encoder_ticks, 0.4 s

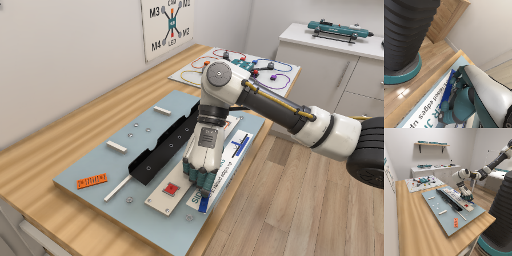R joints 20 29 88 67 -108 -85, 417 -309 25, -1 0 -100, -11 99 0, 26, tips 16 18 106, 17 75 108, 6 44 74, -10 40 66, -21 39 59. Torso joints 388. Base. Camera 337 51 459, 26 -75 -61, -93 -36 4
2273,2375,3049,2814,818,1081,26,16,18,106,17,75,108,6,44,74,-10,40,66,-21,39,59,388,0,0,2048

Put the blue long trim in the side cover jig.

2281,2388,3045,2828,819,1085,10,16,23,106,16,71,107,6,44,71,-10,40,63,-20,39,56,389,0,0,2048
